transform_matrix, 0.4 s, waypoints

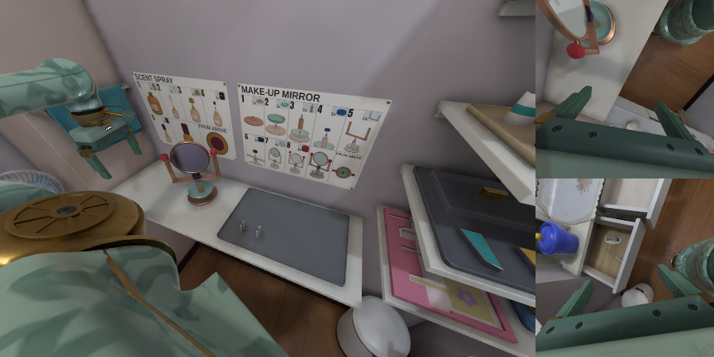R 261 -271 953, -4 -54 -84, -75 57 -33, 110. L 139 660 1151, 0 0 -100, -84 -55 0, 110. Base. Head 42 41. Camera 106 57 1456, 56 51 -65, 67 -74 0
right matrix: -0.657 -0.752 -0.041 0.261 -0.619 0.571 -0.539 -0.271 0.430 -0.329 -0.841 0.953; gripper: 0.110
left matrix: 0.548 -0.836 0.004 0.139 -0.836 -0.548 0.000 0.660 0.002 -0.003 -1.000 1.151; gripper: 0.110
base: 0.000 0.000 0.000
head: 0.732 0.713

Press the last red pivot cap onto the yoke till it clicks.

done
